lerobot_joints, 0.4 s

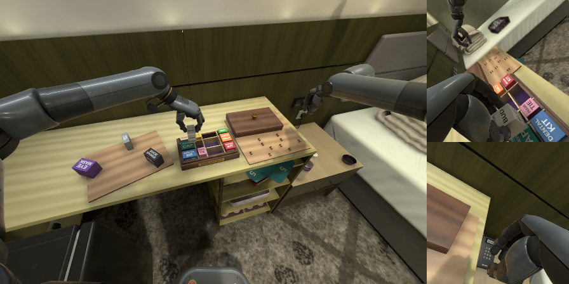R joints 86 72 -99 72 96 -38 21, 729 -419 141, -1 1 -100, 100 0 -1, 13, tips 17 32 124, 25 62 125, 6 62 124, -13 40 66. L joints 76 64 -70 100 113 -56 -33, 587 96 150, -1 0 -100, -20 98 1, 27, tips 17 -24 124, 25 -68 125, 6 -68 125, -14 -43 56. Torso joints 664. Base. Camera 130 1 559, 69 1 -73, 2 -100 0
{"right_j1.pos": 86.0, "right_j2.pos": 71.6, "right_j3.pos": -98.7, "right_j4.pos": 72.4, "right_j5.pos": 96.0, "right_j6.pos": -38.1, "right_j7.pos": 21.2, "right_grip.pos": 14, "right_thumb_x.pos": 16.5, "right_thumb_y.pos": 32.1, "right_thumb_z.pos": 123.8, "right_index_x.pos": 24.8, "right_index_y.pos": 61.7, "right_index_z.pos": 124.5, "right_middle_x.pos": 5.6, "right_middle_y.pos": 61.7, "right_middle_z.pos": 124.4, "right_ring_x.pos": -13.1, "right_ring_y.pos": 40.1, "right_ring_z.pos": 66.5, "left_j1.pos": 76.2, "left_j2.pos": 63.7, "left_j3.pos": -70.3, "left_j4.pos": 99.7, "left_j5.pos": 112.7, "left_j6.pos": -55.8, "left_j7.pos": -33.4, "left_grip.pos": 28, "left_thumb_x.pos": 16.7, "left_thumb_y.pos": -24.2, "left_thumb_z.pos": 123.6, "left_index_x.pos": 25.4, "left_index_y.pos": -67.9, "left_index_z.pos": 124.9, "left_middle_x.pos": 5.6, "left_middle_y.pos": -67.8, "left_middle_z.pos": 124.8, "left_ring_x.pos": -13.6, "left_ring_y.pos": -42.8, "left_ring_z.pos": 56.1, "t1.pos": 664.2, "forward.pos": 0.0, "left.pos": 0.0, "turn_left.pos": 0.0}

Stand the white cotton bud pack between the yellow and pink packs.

{"right_j1.pos": 85.9, "right_j2.pos": 71.6, "right_j3.pos": -98.7, "right_j4.pos": 72.4, "right_j5.pos": 95.9, "right_j6.pos": -37.9, "right_j7.pos": 21.4, "right_grip.pos": 14, "right_thumb_x.pos": 16.6, "right_thumb_y.pos": 32.2, "right_thumb_z.pos": 123.8, "right_index_x.pos": 24.7, "right_index_y.pos": 61.7, "right_index_z.pos": 124.5, "right_middle_x.pos": 5.6, "right_middle_y.pos": 62.0, "right_middle_z.pos": 124.4, "right_ring_x.pos": -13.3, "right_ring_y.pos": 40.1, "right_ring_z.pos": 66.6, "left_j1.pos": 75.4, "left_j2.pos": 59.1, "left_j3.pos": -73.4, "left_j4.pos": 98.4, "left_j5.pos": 105.6, "left_j6.pos": -49.6, "left_j7.pos": -25.6, "left_grip.pos": 13, "left_thumb_x.pos": 17.4, "left_thumb_y.pos": -33.6, "left_thumb_z.pos": 122.1, "left_index_x.pos": 25.4, "left_index_y.pos": -63.2, "left_index_z.pos": 124.0, "left_middle_x.pos": 5.6, "left_middle_y.pos": -62.7, "left_middle_z.pos": 123.1, "left_ring_x.pos": -13.4, "left_ring_y.pos": -42.9, "left_ring_z.pos": 56.2, "t1.pos": 666.2, "forward.pos": 0.0, "left.pos": 0.0, "turn_left.pos": 0.0}
